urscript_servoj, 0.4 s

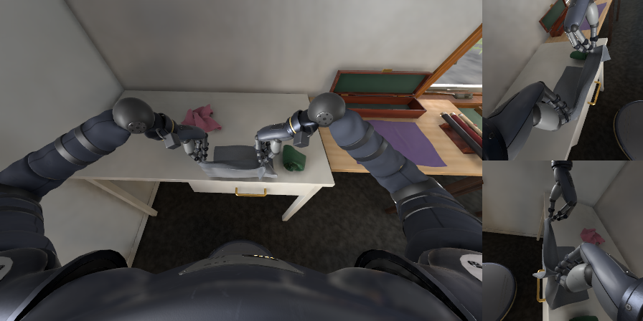R joints 45 40 -44 124 75 -81 10, 405 -71 1012, -20 9 -98, 50 86 -3, 0, tips 15 36 124, 23 52 126, 4 52 126, -12 47 121, -27 49 109. L joints 51 54 -52 129 71 -75 25, 412 128 1008, -17 -5 -98, -72 69 9, 0, tips 16 -37 125, 21 -52 126, 4 -52 125, -12 -47 121, -28 -49 109. Torso joints 739. Base. Head 0 57. Camera 120 0 1437, 55 0 -84, 0 -100 0
servoj([0.7869, 0.7017, -0.7626, 2.1557, 1.3106, -1.4139, 0.1691]) # right
rq_move(254) # right
set_thumb([0.015, 0.036, 0.124]) # right
set_index([0.023, 0.052, 0.126]) # right
set_middle([0.004, 0.052, 0.126]) # right
set_ring([-0.012, 0.047, 0.121]) # right
set_little([-0.027, 0.049, 0.109]) # right
servoj([0.8935, 0.9453, -0.9037, 2.2513, 1.2443, -1.3029, 0.4357]) # left
rq_move(254) # left
set_thumb([0.016, -0.037, 0.125]) # left
set_index([0.021, -0.052, 0.126]) # left
set_middle([0.004, -0.052, 0.125]) # left
set_ring([-0.012, -0.047, 0.121]) # left
set_little([-0.028, -0.049, 0.109]) # left
set_torso([0.739])
set_base([0.000, 0.000, 0.0000])
set_head([-0.0006, 0.9945])

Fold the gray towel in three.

servoj([0.8162, 0.6520, -0.7763, 1.8860, 1.2931, -1.3342, -0.1027]) # right
rq_move(255) # right
set_thumb([0.017, 0.054, 0.118]) # right
set_index([0.020, 0.040, 0.121]) # right
set_middle([0.005, 0.045, 0.123]) # right
set_little([-0.028, 0.049, 0.109]) # right
servoj([0.9137, 0.8051, -0.9563, 2.0137, 1.1213, -1.2272, 0.3242]) # left
rq_move(255) # left
set_thumb([0.017, -0.056, 0.117]) # left
set_index([0.020, -0.040, 0.122]) # left
set_middle([0.004, -0.047, 0.123]) # left
set_little([-0.028, -0.050, 0.109]) # left
set_base([0.000, 0.000, 0.0005])
